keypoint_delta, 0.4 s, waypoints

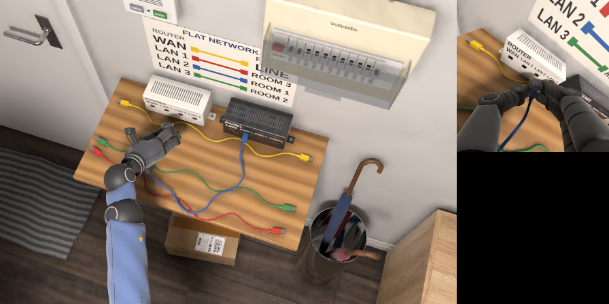R -185 1351 660, 32 56 76, 89 -46 -3, 0, tips 0 -12 176, 15 2 174, -15 16 179. Base. Camera 1432, 0 91 40, 100 0 0

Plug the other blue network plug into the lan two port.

R515522524504499500504498499t500510496i500499500m500484494 B500500500
